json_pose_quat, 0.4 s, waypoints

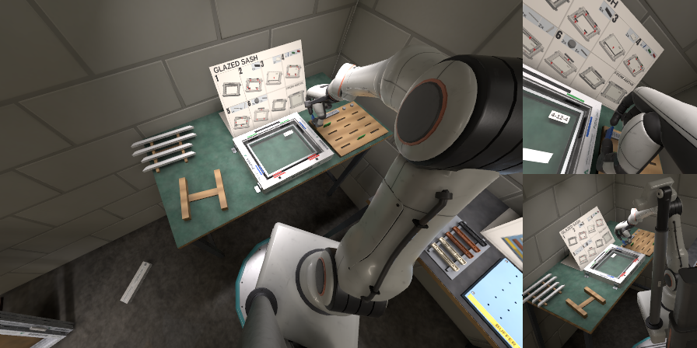R 658 158 91, 3 -10 -99, 85 52 -3, 18, tips 24 40 155, 24 95 156, 9 64 89, -14 61 80, -31 59 72. Base. Camera 4 178 698, 46 15 -87, 32 -95 0
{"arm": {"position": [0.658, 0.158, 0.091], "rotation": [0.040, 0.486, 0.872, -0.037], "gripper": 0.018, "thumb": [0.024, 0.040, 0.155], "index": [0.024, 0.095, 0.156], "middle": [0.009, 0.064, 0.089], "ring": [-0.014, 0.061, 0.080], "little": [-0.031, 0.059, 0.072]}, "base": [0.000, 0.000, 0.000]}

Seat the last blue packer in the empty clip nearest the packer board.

{"arm": {"position": [0.631, 0.212, 0.071], "rotation": [0.060, 0.367, 0.928, 0.009], "gripper": 0.003, "thumb": [0.025, 0.047, 0.152], "index": [0.025, 0.089, 0.154], "middle": [0.009, 0.063, 0.089], "ring": [-0.014, 0.062, 0.079], "little": [-0.030, 0.059, 0.072]}}
